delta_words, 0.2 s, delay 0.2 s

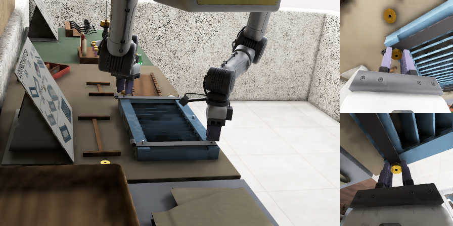R 181 541 1259, 0 100 0, 4 0 100, 24. L -121 538 1608, 0 100 0, 89 0 -46, 24. Base. Camera 1412, 3 36 93, 100 -9 0

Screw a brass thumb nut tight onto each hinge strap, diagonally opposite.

R down 5 away 1 tipaway 0 close 24 L down 5 away 1 close 24 B500500500
